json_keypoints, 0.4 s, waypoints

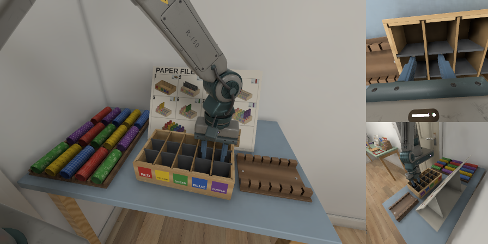R 468 -294 74, 0 0 -100, -6 100 0, 44. Camera 95 -320 427, 80 26 -54, 30 -95 -1
{"arm": {"points": [467.9, -294.1, 193.9, 469.7, -326.0, 73.9, 465.7, -262.4, 73.9]}}

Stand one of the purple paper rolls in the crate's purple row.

{"arm": {"points": [467.1, -251.9, 264.0, 471.7, -283.7, 144.1, 467.1, -220.1, 144.0]}}
